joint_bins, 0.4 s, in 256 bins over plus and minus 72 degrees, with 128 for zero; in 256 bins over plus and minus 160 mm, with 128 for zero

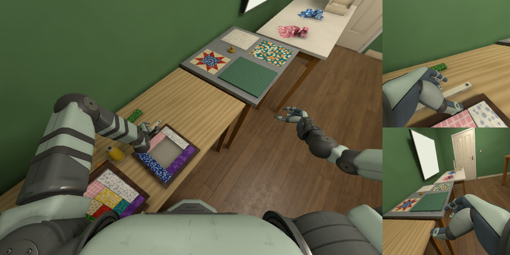R joints 150 65 -25 120 -38 29 -11, 500 -380 255, 68 57 -46, 65 -76 0, 34, tips 13 7 105, 13 71 106, 5 36 62, -8 34 55. L joints 93 17 20 97 15 60 46, 556 215 51, 55 -37 -75, -62 -78 -7, 40, tips 12 -4 105, 12 -76 105, 6 -37 62, -9 -34 55. Torso joints 810. Base. Head 0 58. Camera 123 -2 748, 53 0 -85, 0 -100 0

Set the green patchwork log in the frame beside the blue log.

128 128 128 128 128 128 128 104 128 128 128 128 128 128 128 128 128 128 128 128 126 129 113 102 103 107 128 127 128 128 128 128 128 128 128 128 128 128 128 128 128 128 128 128 128 128
